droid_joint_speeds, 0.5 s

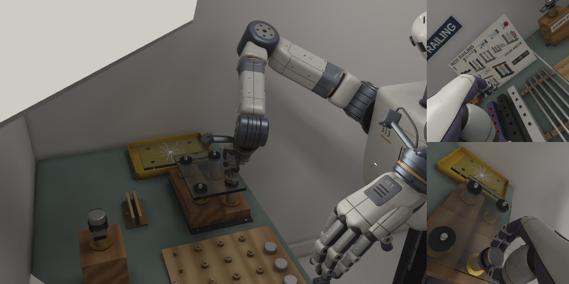R joints 120 32 -122 112 101 -104 167, 459 -220 926, 1 0 -100, -11 -99 -1, 27, tips 14 26 124, 24 67 125, 6 67 125, -10 43 56, -22 42 51. L joints 107 68 -63 116 87 -101 46, 459 306 1135, 0 0 -100, -100 0 0, 96, tips 15 12 123, 21 -106 124, 4 -106 125, -13 -107 122, -28 -104 102. Torso joints 593. Base. Camera 798 692 1596, -26 -83 -50, -96 30 0

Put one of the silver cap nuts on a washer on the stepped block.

[0.08, 0.09, -0.02, 0.25, -0.31, 0.13, -0.44, 0.67, -0.006, -0.039, 0.008, 0.002, 0.022, 0.003, -0.001, 0.019, 0.004, 0.000, 0.000, 0.000, 0.000, 0.000, 0.000, 0.00, 0.01, 0.00, 0.01, 0.00, 0.00, 0.00, 0.00, 0.000, 0.000, 0.000, 0.000, 0.000, 0.000, 0.000, 0.000, 0.000, 0.000, 0.000, 0.000, 0.000, 0.000, 0.000, 0.001, 0.000, 0.000, 0.000]
